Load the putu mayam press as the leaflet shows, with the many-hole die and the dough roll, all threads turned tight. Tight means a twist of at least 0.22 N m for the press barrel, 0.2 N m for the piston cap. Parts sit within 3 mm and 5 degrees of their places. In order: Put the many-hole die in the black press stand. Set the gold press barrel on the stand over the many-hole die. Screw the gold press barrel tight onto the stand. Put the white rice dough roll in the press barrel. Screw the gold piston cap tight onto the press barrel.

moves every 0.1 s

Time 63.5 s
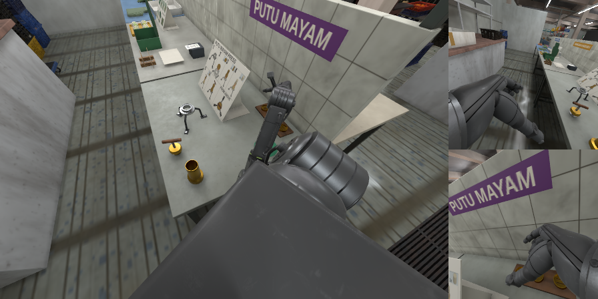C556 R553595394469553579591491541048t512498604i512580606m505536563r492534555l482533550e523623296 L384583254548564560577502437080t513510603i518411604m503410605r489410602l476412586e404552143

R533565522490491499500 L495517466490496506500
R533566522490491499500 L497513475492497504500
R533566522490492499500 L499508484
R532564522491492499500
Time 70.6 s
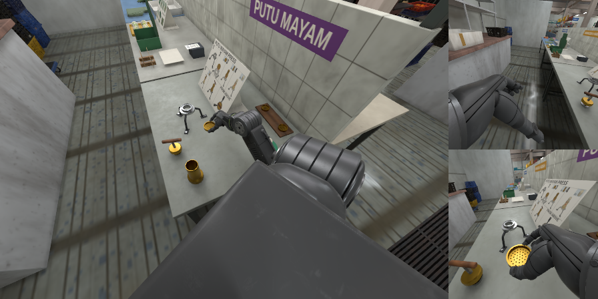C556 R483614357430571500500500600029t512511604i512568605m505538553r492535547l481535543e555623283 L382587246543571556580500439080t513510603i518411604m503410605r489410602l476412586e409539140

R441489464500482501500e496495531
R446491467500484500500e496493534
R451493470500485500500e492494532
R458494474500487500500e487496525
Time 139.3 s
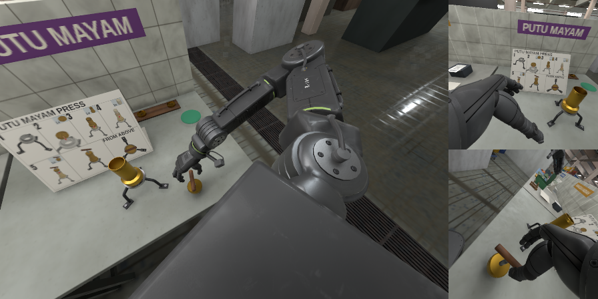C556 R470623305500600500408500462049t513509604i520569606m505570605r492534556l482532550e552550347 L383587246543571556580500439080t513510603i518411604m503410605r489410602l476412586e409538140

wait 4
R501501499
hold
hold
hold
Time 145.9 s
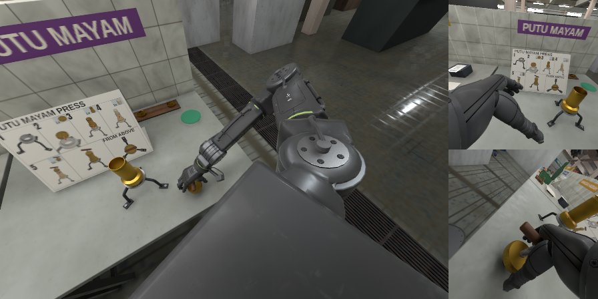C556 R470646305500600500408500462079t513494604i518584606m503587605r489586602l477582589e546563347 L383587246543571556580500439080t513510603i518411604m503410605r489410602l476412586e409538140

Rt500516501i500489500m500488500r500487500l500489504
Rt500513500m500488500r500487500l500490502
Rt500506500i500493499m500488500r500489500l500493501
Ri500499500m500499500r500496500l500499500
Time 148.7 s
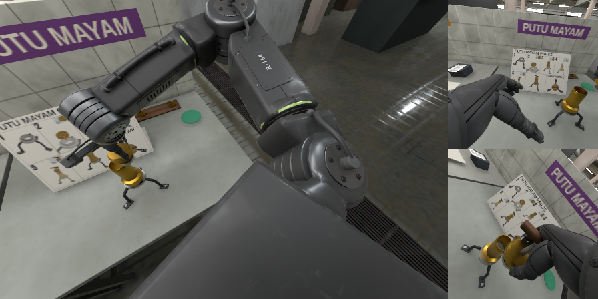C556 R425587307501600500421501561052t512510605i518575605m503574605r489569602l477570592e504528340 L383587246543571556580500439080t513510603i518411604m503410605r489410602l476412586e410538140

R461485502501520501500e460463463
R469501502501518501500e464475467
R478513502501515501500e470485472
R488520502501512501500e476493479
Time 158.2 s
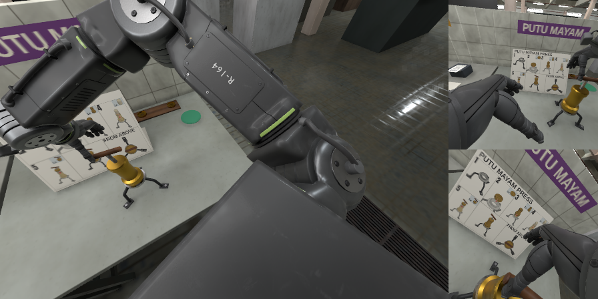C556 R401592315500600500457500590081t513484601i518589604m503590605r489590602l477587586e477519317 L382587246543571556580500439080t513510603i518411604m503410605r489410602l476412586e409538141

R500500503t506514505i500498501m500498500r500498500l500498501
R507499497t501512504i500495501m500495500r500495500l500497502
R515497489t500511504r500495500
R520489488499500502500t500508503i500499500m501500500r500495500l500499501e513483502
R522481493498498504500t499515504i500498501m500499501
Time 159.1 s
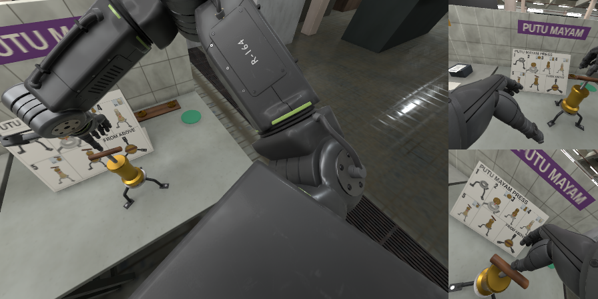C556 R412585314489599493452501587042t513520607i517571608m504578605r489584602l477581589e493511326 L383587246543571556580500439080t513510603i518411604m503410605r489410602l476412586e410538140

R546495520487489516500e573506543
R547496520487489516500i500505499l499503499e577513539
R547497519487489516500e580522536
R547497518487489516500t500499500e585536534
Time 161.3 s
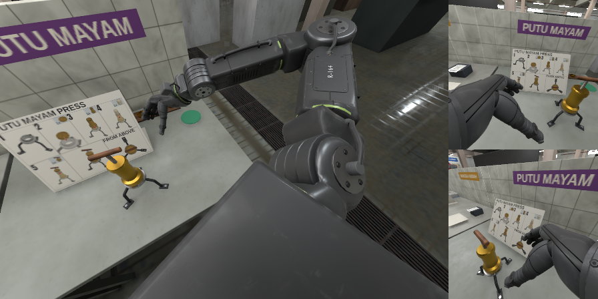C556 R446582329456577453426499567076t513495604i517584605m503583605r489584602l477584588e557538344 L383588246543571556580500439080t513510603i518411604m503410605r489410602l476412586e409538140

hold
hold
hold
hold
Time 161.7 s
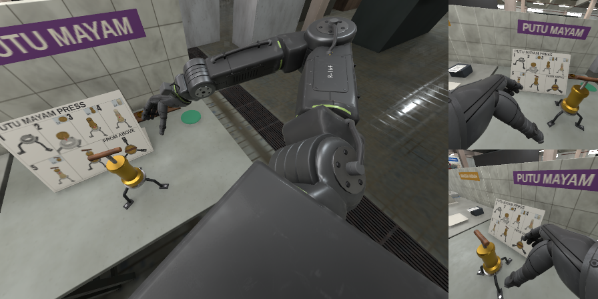C556 R446582329456577453426499567076t513495604i517584605m503583605r489584602l477584588e557538344 L383588246543571556580500439080t513510603i518411604m503410605r489410602l476412586e409538140

hold
hold
hold
hold
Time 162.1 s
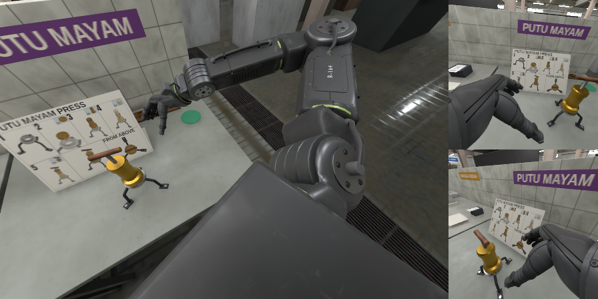C556 R446582329456577453426500567076t513495604i517584605m503583605r489584602l477584588e557538344 L383588246543571556580500439080t513510603i518411604m503410605r489410602l476412586e409538140

done
